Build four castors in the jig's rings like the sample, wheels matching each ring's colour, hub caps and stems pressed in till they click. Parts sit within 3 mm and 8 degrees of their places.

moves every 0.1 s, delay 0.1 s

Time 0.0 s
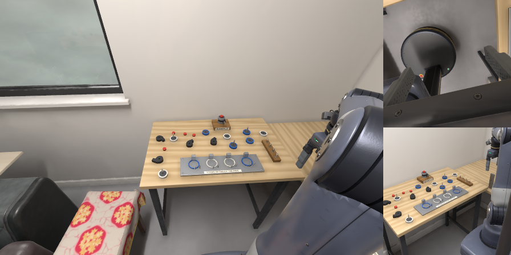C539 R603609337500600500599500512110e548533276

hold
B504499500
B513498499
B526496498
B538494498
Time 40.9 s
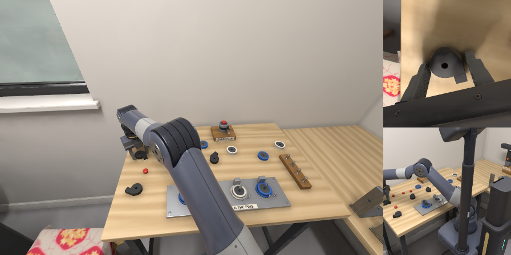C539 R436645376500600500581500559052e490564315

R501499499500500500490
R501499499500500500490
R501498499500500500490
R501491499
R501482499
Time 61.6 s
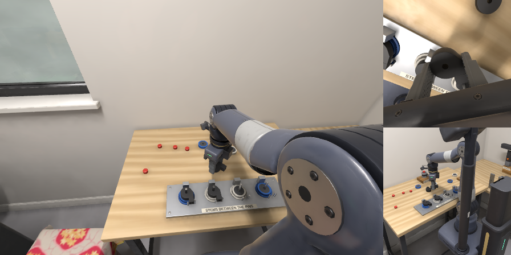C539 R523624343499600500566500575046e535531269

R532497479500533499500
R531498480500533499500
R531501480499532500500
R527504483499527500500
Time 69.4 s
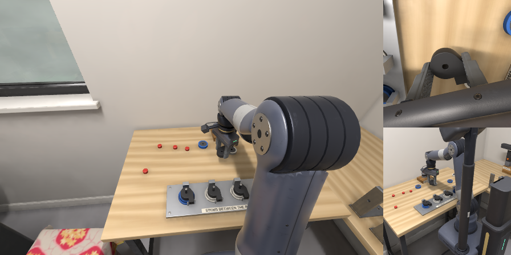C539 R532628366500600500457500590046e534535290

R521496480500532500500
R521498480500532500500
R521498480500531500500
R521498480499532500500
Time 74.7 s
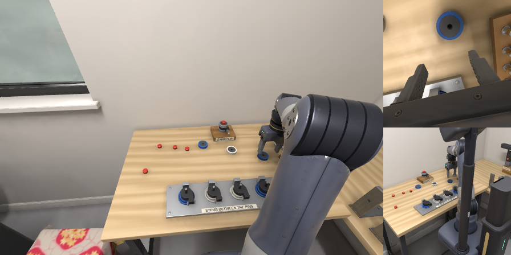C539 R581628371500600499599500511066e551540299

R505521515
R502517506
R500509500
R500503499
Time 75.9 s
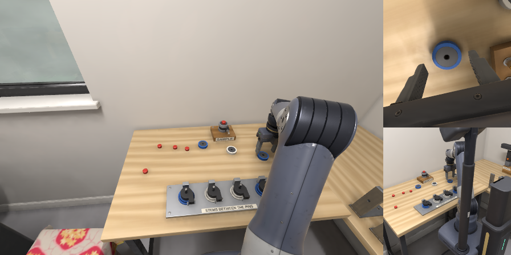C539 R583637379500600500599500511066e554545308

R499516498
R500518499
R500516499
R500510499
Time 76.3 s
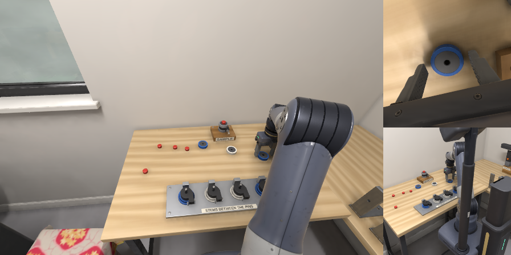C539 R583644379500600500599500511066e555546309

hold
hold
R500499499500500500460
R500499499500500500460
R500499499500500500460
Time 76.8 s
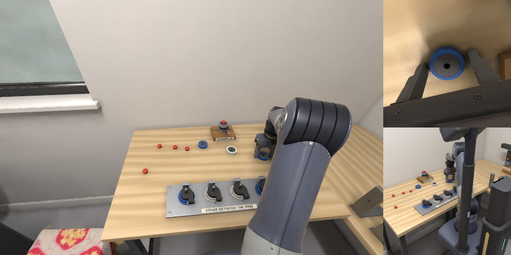C539 R583646379500600500599500511064e555547310

R500500499500500500460
R500500500500500500490
R500500500500500500490
R500498499500500500490
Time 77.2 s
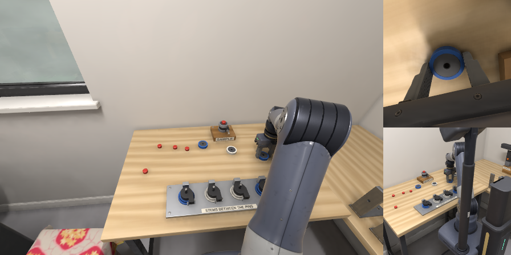C539 R583645379500600500599500511049e555547310

R499492498
R498485494
R494481484
R490480472
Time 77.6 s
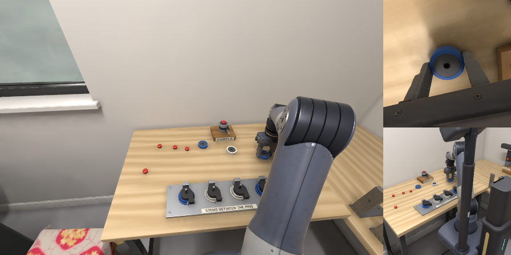C539 R583641377500600500599500511049e554546308

R487478464
R486478459
R485479458
R485480457
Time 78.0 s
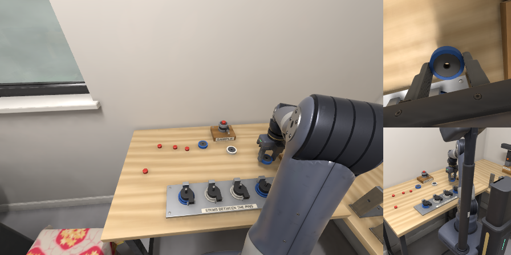C539 R577632361500600500599500511049e549537294

R485480458
R485481459
R486486460500499500500
R488494465
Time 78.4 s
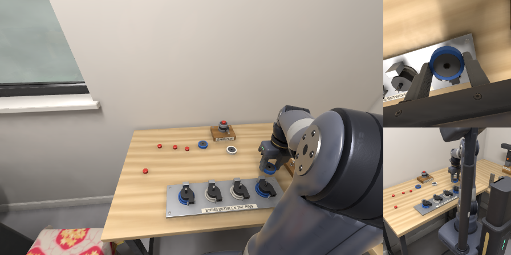C539 R571624342500600500599500511049e541532275

R492503477
R496509488
R499507495
hold
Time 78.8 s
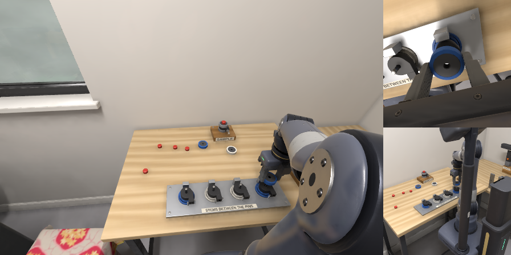C539 R568626333500600500599500512049e537531265

R500500500
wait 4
R500500501
hold
hold
hold
R500505499
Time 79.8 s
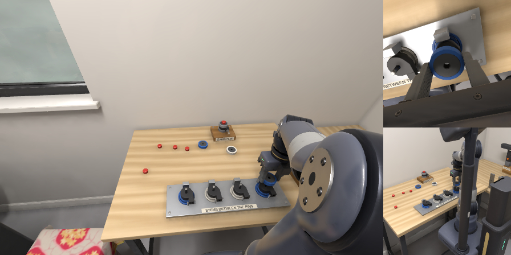C539 R568626334500600500599500512049e537531265

R500509499
R500509499
R500507499
R501504500
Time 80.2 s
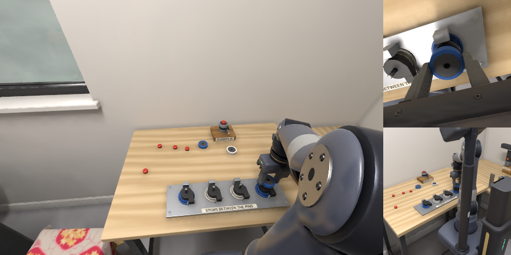C539 R568629333500600500599500512049e537531266

hold
R500500500
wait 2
R500505499
R500510498
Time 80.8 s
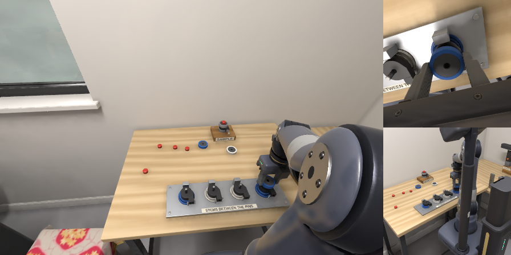C539 R568630333500600500599500512049e538531267

R500511499
R500509500500500500515
hold
hold
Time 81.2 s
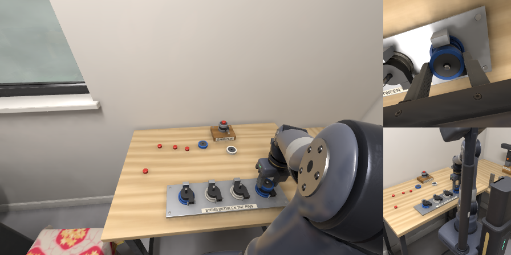C539 R568635333500600500599500512053e539531269

hold
hold
hold
R501491501
R503481503
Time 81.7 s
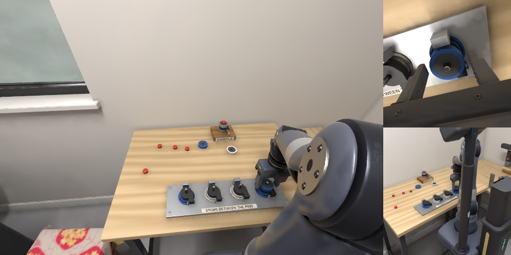C539 R568635333500600500599500512064e539531269

R510477513500500500503
R518479525
R525488536
R529496542
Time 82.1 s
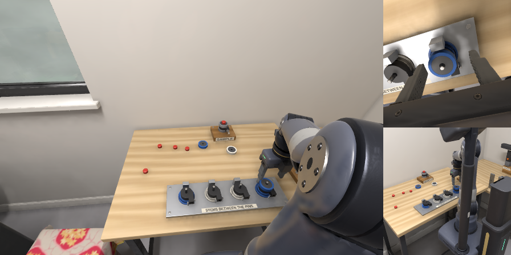C539 R572626339500600500599500512067e540531271

R531502545
R531504546500501500500
R532504546
R531504545
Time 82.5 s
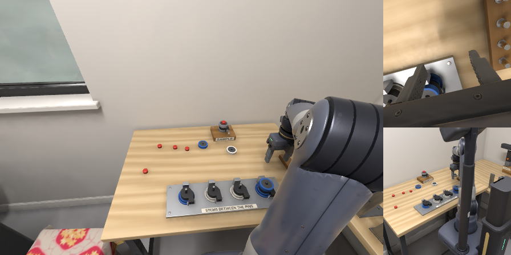C539 R585626358500600499599500512067e549536289

R531504545
R531504545
R531505545
R530506544
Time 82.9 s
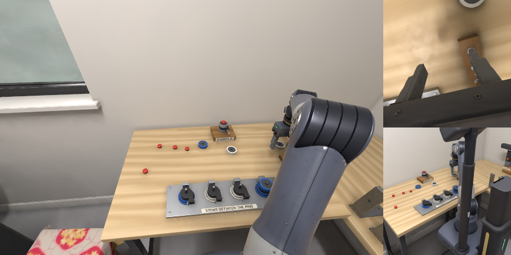C539 R598627378500600499599501511067e560547307

R527512539
R522518532
R514519520
R506516509
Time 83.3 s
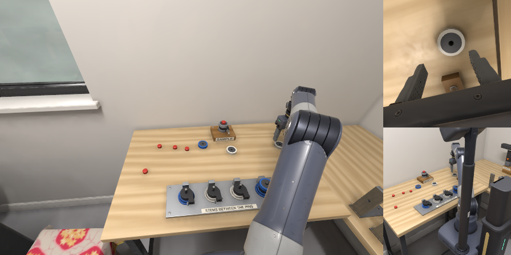C539 R609633396500600499599501511067e569563323

R502509502
hold
hold
hold
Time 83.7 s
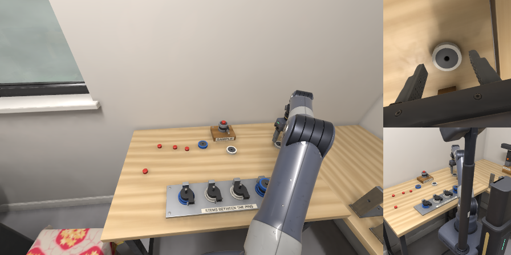C539 R611638398500600500599500511067e571567326

hold
hold
R499498498
hold
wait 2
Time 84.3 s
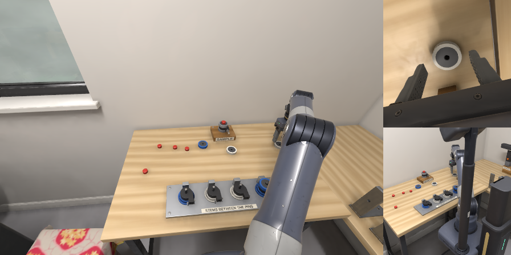C539 R611637398500600500599500511067e570567325

R499507498
R499515497
R500518498
R500515498
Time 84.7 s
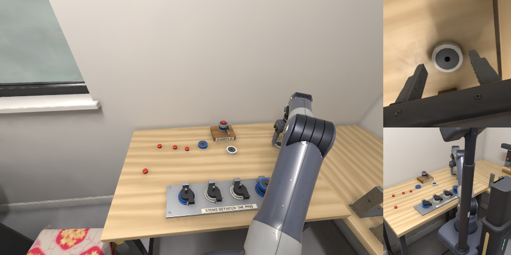C539 R610641398500600500599500511067e571567325

R500508499
hold
hold
R499499499500500500460
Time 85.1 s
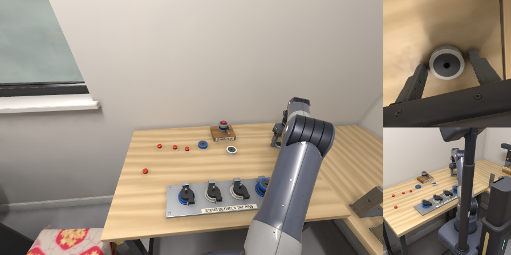C539 R611645398500600500599500511067e571568326

R499500499500500500460
R500500499501500500460
R500499499501500500460
R500499499500500500490
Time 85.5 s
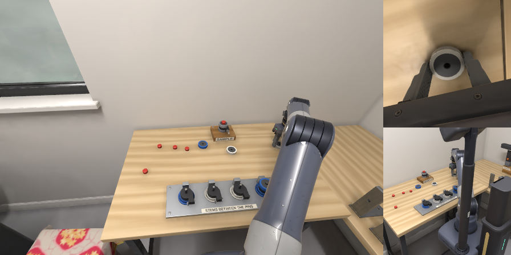C539 R611645398500600500599500511050e571567326

R500499500500500500490
R499497499500500500490
R499490498
R497483496
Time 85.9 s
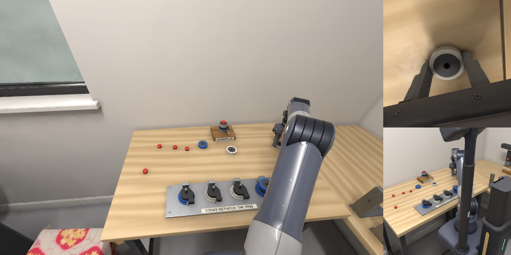C539 R611645398500600500599500511049e571567326

R488479489
R478479479
R471482472
R467486468
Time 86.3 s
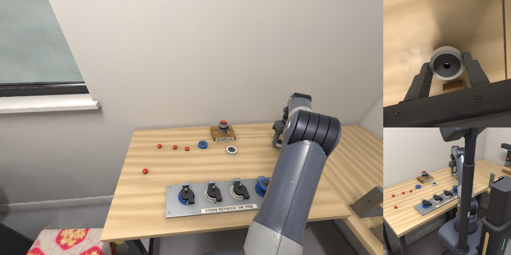C539 R606637393500600500599500511049e567559320

R464488466
R463489464
R463490464
R464490465
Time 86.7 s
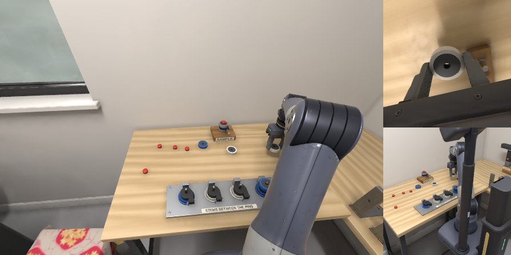C539 R591632378500600501599500511049e557545306

R464489465
R464489465
R463489465
R463490465
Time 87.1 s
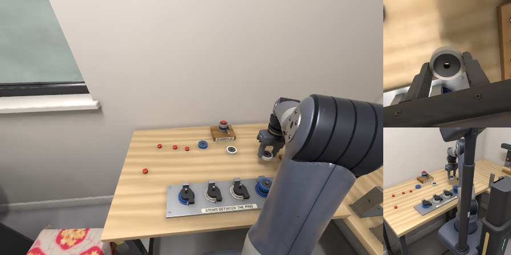C539 R575628363500600501599500511049e547536291

R464490465
R464490465
R464491466
R465492467
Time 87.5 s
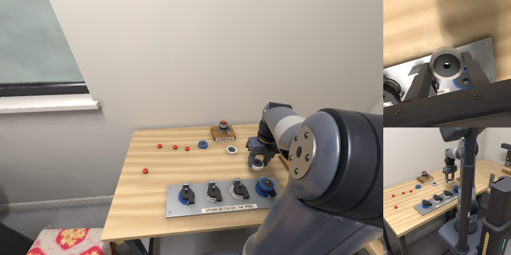C539 R560624347500600500599500511049e539531273

R467496469
R472502473
R481508482
R491511491
